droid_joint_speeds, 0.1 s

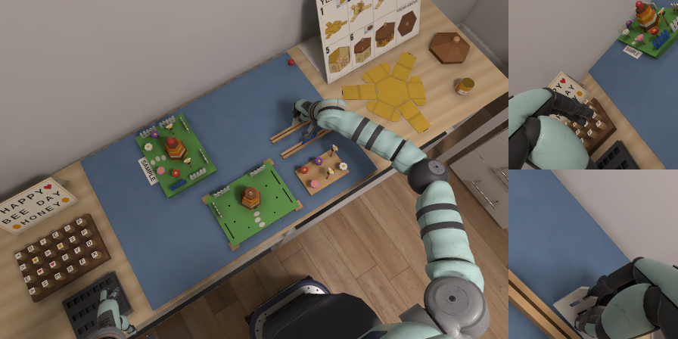R joints 64 52 -56 64 74 -58 44, 674 -322 69, 1 0 -100, 100 0 1, 0, tips 13 34 104, 20 45 105, 5 45 105. L joints 17 123 -12 130 97 -49 65, 419 352 251, 0 0 -100, -100 0 0, 81, tips 13 10 103, 18 -89 104, 3 -89 105. Torso joints 243. Base. Camera 304 80 1098, 27 -17 -95, -52 -85 0

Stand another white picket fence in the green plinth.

[0.29, 0.32, -0.09, 0.45, 0.58, -0.35, -0.11, 1.00, 0.000, 0.000, 0.000, 0.000, 0.000, 0.000, 0.000, 0.000, 0.000, -0.08, -0.06, 0.07, -0.01, -0.05, -0.04, 0.04, 0.00, 0.000, 0.000, 0.000, 0.000, 0.000, 0.000, 0.000, 0.000, 0.000, 0.010, 0.000, 0.000, 0.00]
